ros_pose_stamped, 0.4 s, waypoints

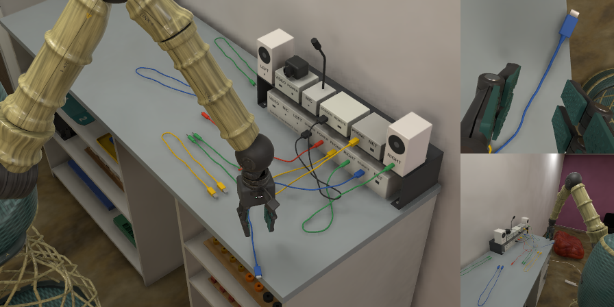R 506 -581 944, 0 -1 -100, -89 46 0, 46. Base. Camera -214 -1402 2202, 45 57 -68, 76 -65 -4
pose: {position: {x: 0.5064, y: -0.5810, z: 0.9435}, orientation: {x: 0.518, y: -0.855, z: 0.005, w: 0.004}}
gripper: {position: 0.0463}
base: {forward: 0.0000, left: 0.0000, turn_left: 0.000}

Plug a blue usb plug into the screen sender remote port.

pose: {position: {x: 0.4613, y: -0.6188, z: 0.8951}, orientation: {x: 0.468, y: -0.884, z: 0.003, w: 0.003}}
